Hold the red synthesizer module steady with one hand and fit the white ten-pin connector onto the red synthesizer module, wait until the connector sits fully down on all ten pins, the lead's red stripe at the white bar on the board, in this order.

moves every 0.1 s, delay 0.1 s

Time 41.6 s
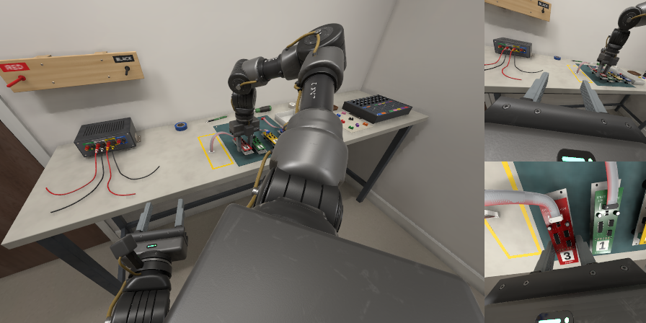C540 R503617407501600498589501546039e548523374 L454592319485500599599500515063e419621213

R501507500
R500505499
R500503499
hold
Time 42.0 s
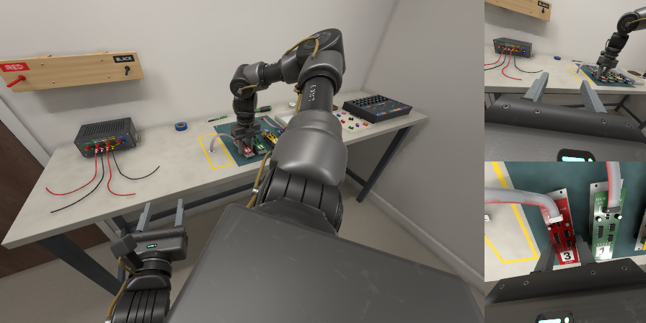C540 R504620408501600498589500546039e548525375 L454592319485500599599500515063e419621213

hold
R500500500500500500500
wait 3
R500500500500500500514
R500500500500500500512
hold
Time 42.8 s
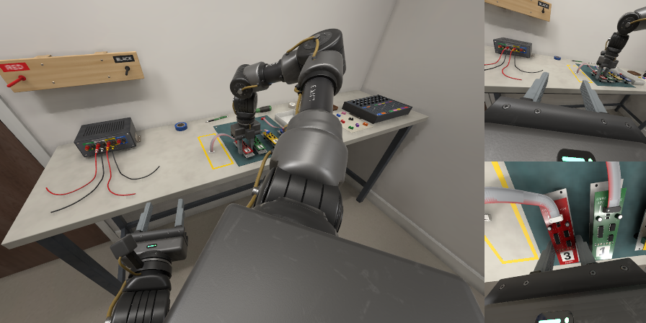C540 R504620408500600499589500546039e548525375 L454592319485500599599500515063e419622213

hold
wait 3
R500496500
R500490499
R500479499
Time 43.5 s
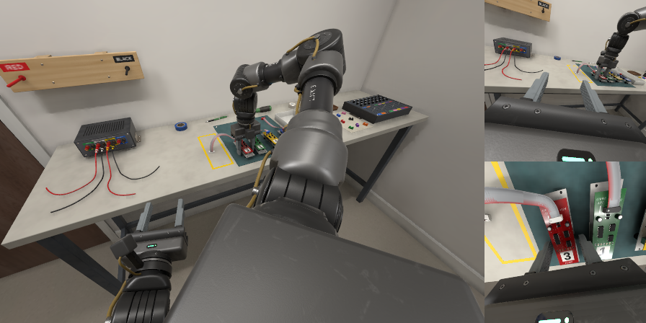C540 R504620408500600499589500546051e548525375 L454592319485500599599500515063e419621213

R500468499
R499457500
R500450500e494465485
R500453500e490462483
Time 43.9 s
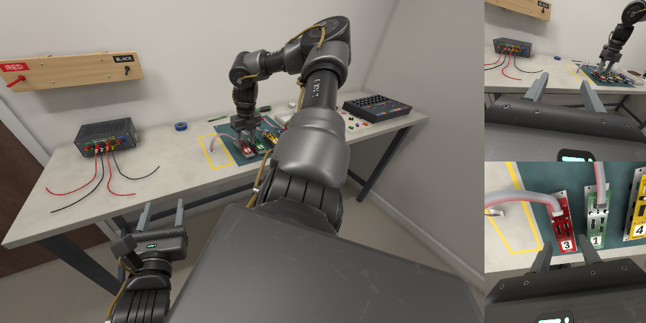C540 R504611408500600499589500546051e548518372 L454592319485500599599500515063e419621213

R500462499e490468485
R499477499
hold
hold
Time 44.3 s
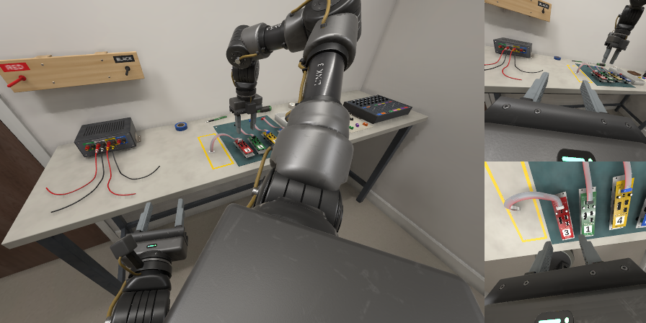C540 R504594408501600499589500546051e546506366 L454591319485500599599500515063e419621213

hold
hold
hold
hold
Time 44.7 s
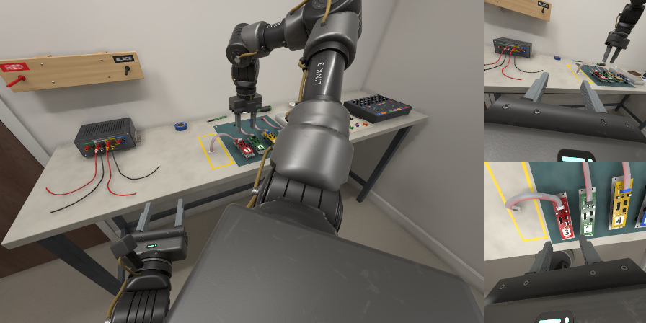C540 R503593408500600499589500546051e546506366 L454592319485500599599500515063e419621213

hold
hold
hold
hold
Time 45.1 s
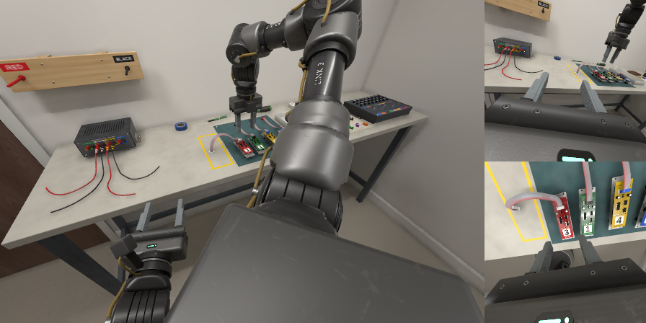C540 R503593408500600499589500546051e546506366 L454592319485500599599500515063e419621213

hold
hold
hold
hold
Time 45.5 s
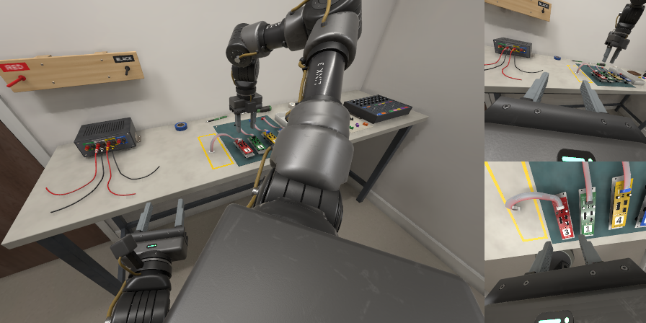C540 R503593408500600499589500546051e546506366 L454592319485500599599500515063e419621213

hold
hold
hold
hold
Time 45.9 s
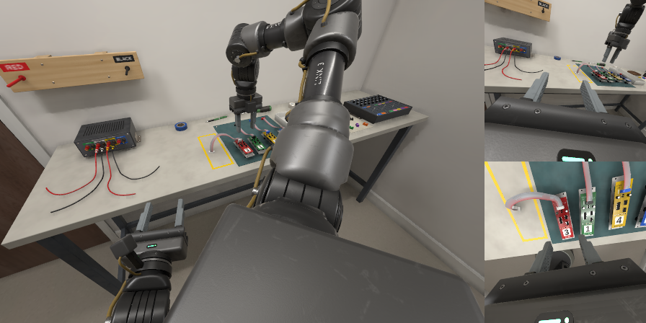C540 R503593408500600499589500546051e546506366 L454592319485500599599500515063e419621213

done
